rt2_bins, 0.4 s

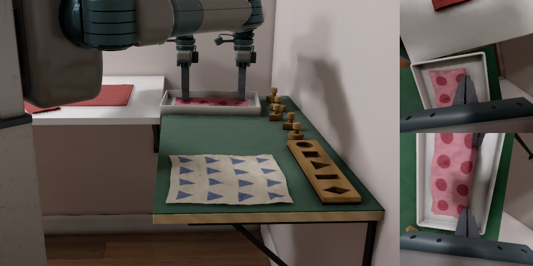R 747 8 27, -2 -2 -100, 72 70 -3, 2. L 610 147 24, -2 -2 -100, 72 70 -3, 2. Base. Camera -463 -1085 466, 64 69 -33, 73 -68 1

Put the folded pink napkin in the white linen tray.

0 129 128 128 128 127 128 248 128 128 128 129 128 128 248 128 128 128
